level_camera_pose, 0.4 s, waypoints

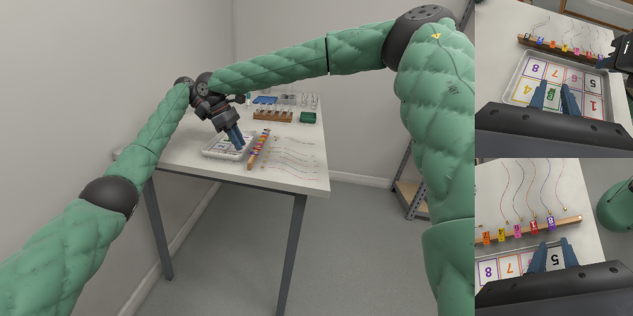R 10 290 646, 47 87 -16, -30 -1 -95, 28. L -47 277 795, 74 65 -19, -25 1 -97, 28. Camera 344, 0 47 88, 100 0 0
R502573411547587484470499405028 L488569449574565481475501403028

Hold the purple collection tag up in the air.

R504573411548587485470500405028
